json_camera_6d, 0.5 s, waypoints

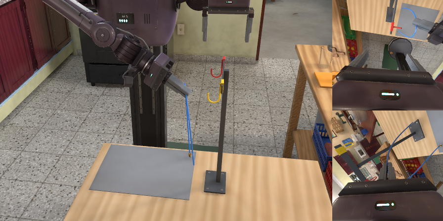R 56 -54 1061, 80 60 -3, -31 46 83, 3. L 173 -213 1066, 1 86 51, -100 -4 9, 110. Camera 782, -1 -86 -51
{"right": {"position": [0.056, -0.054, 1.061], "rotation": [-0.506, 0.657, -0.559, -0.315, 0.463, 0.829], "gripper": 0.003}, "left": {"position": [0.173, -0.213, 1.066], "rotation": [-0.095, 0.508, -0.856, -0.995, -0.039, 0.087], "gripper": 0.110}}

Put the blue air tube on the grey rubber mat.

{"right": {"position": [-0.030, 0.048, 1.104], "rotation": [-0.396, 0.639, -0.660, -0.447, 0.493, 0.746], "gripper": 0.001}, "left": {"position": [0.173, -0.213, 1.066], "rotation": [-0.095, 0.507, -0.857, -0.995, -0.038, 0.088], "gripper": 0.110}}
